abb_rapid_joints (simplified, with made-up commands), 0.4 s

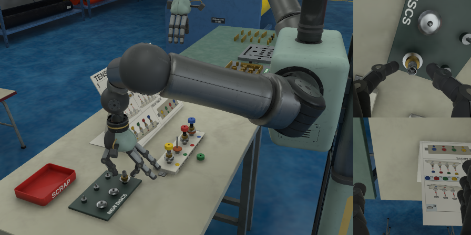R joints -26 146 27 84 -82 50 25, 529 -399 304, 0 0 -100, 0 100 0, 126, tips 0 -75 145, 23 74 147, 0 74 147, -23 74 147. L joints 117 34 -125 105 -67 18 -13, 521 210 50, -3 1 -100, 98 17 -3, 37, tips 0 29 145, 23 -94 137, 0 -26 147, -23 -98 133. Torso joints 671. Base. Camera 89 1028 701, 27 -84 -46, -95 -30 -1
T_ROB_R: MoveAbsJ [-26.1,146.4,27.1,84.2,-82.0,49.5,24.8], v10, fine, tool0;
T_ROB_R: g_MoveTo 126.1;
T_ROB_R: Set_thumb [0.0,-75.3,145.1];
T_ROB_R: Set_index [23.0,73.6,146.7];
T_ROB_R: Set_middle [0.0,73.6,146.7];
T_ROB_R: Set_ring [-23.0,73.6,146.7];
T_ROB_L: MoveAbsJ [117.4,34.4,-125.2,104.7,-67.2,18.4,-13.3], v10, fine, tool0;
T_ROB_L: g_MoveTo 36.8;
T_ROB_L: Set_thumb [0.0,28.7,145.3];
T_ROB_L: Set_index [23.0,-93.8,136.5];
T_ROB_L: Set_middle [0.0,-25.8,146.7];
T_ROB_L: Set_ring [-23.0,-97.9,133.1];
Set_torso [671.2];
Set_base [0.0,0.0,0.0];

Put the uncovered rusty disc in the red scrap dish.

T_ROB_R: MoveAbsJ [-26.2,146.4,27.0,84.1,-82.0,49.5,24.8], v10, fine, tool0;
T_ROB_L: MoveAbsJ [122.7,31.4,-119.3,109.3,-71.1,23.9,-4.6], v200, fine, tool0;
T_ROB_L: g_MoveTo 36.7;
T_ROB_L: Set_thumb [0.0,27.7,145.3];
T_ROB_L: Set_index [23.0,-98.4,133.1];
T_ROB_L: Set_middle [0.0,-25.8,146.6];
T_ROB_L: Set_ring [-23.0,-101.4,129.5];
Set_base [0.1,0.0,0.0];
